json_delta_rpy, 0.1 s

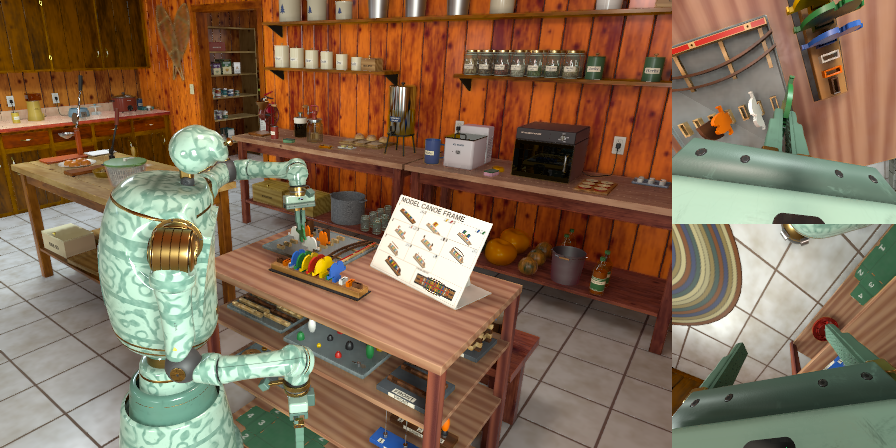R 372 -295 618, 0 0 -100, 0 100 0, 110. L 445 386 937, 4 -16 -99, -97 -23 0, 6. Base. Camera 307 -1350 1569, 15 93 -34, 99 -15 0

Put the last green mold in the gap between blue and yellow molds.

{"left": {"position": {"x": 7.4, "y": -21.2, "z": 6.5}, "rotation": {"roll": -0.2, "pitch": 0.0, "yaw": -5.8}, "grip": 0.00}}
